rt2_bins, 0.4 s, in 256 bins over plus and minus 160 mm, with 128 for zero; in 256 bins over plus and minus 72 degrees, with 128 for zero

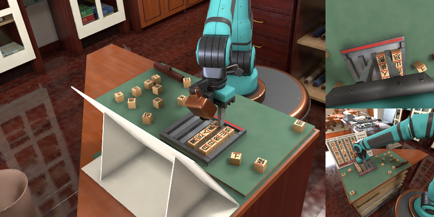R 524 430 772, 0 0 -100, -24 97 0, 36. Camera 1037 1113 1430, -36 -73 -58, -86 51 -9

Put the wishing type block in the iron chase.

0 158 65 135 129 124 150 172
